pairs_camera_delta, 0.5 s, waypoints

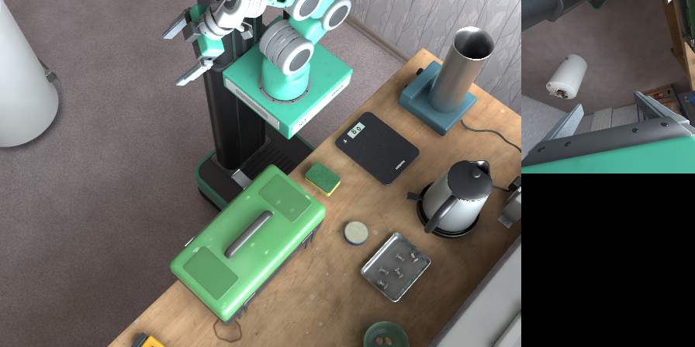R -201 -273 1347, -64 32 70, 27 95 -18, 110. Camera 1591, -1 -43 -90

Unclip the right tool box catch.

position x=-5 y=+29 z=+8 rotation rx=-2.5 ry=+4.8 rz=-1.3 grip=-6
